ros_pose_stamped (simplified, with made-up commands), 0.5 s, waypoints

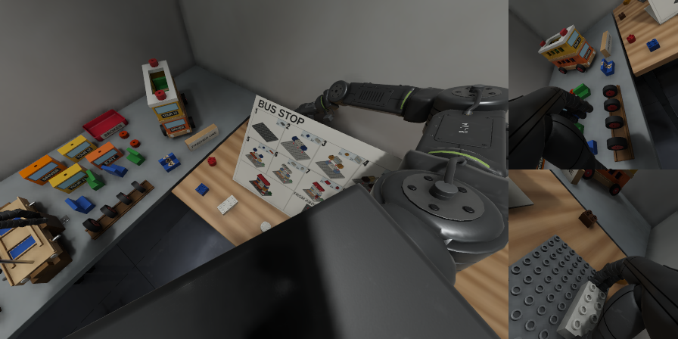R 499 -444 29, 1 0 -100, 82 57 0, 65, tips 13 1 104, 20 79 105, 5 79 105, -8 36 47, -18 35 43. L 360 372 192, 0 0 -100, -76 64 0, 81, tips 13 10 103, 18 -89 104, 3 -90 105, -11 -90 102, -24 -88 86. Base. Camera 112 -30 559, 45 -23 -86, -45 -90 0
right_pose: {position: {x: 0.4992, y: -0.4440, z: 0.0289}, orientation: {x: 0.461, y: 0.887, z: -0.001, w: 0.003}}
right_gripper: {position: 0.0651}
right_thumb: {thumb_x: 0.0125, thumb_y: 0.0009, thumb_z: 0.1043}
right_index: {index_x: 0.0202, index_y: 0.0787, index_z: 0.1054}
right_middle: {middle_x: 0.0050, middle_y: 0.0785, middle_z: 0.1050}
right_ring: {ring_x: -0.0084, ring_y: 0.0356, ring_z: 0.0472}
right_little: {little_x: -0.0181, little_y: 0.0347, little_z: 0.0430}
left_pose: {position: {x: 0.3596, y: 0.3717, z: 0.1917}, orientation: {x: 0.422, y: -0.907, z: 0.002, w: 0.002}}
left_gripper: {position: 0.0806}
left_thumb: {thumb_x: 0.0126, thumb_y: 0.0103, thumb_z: 0.1033}
left_index: {index_x: 0.0177, index_y: -0.0891, index_z: 0.1042}
left_middle: {middle_x: 0.0034, middle_y: -0.0896, middle_z: 0.1052}
left_ring: {ring_x: -0.0105, ring_y: -0.0901, ring_z: 0.1021}
left_little: {little_x: -0.0237, little_y: -0.0879, little_z: 0.0857}
base: {forward: 0.0000, left: 0.0000, turn_left: 0.000}

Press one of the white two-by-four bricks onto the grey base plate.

right_pose: {position: {x: 0.4995, y: -0.4441, z: 0.0497}, orientation: {x: 0.461, y: 0.887, z: -0.001, w: 0.003}}
right_gripper: {position: 0.0718}
right_thumb: {thumb_x: 0.0126, thumb_y: -0.0031, thumb_z: 0.1043}
right_index: {index_x: 0.0202, index_y: 0.0812, index_z: 0.1053}
right_middle: {middle_x: 0.0050, middle_y: 0.0815, middle_z: 0.1050}
right_ring: {ring_x: -0.0084, ring_y: 0.0336, ring_z: 0.0522}
right_little: {little_x: -0.0183, little_y: 0.0334, little_z: 0.0486}
left_pose: {position: {x: 0.3594, y: 0.3720, z: 0.1915}, orientation: {x: 0.422, y: -0.907, z: 0.002, w: 0.001}}
